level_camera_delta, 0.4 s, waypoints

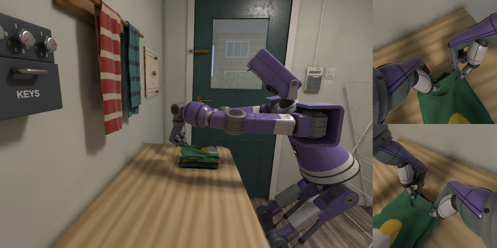R -8 357 1117, 54 74 -40, -84 42 -34, 0, tips 15 37 125, 17 51 126, 6 45 63, -10 43 56. L -11 352 1043, 55 82 17, 83 -55 -9, 0, tips 15 -39 125, 16 -53 126, 7 -45 63, -10 -43 56. Base. Camera 449, 0 21 98, 100 -2 0

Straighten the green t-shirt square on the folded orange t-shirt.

R500500500t501515495i502487495m500500501r500500500 L506497500500500500516t501515499i498484500m500501511r500502510
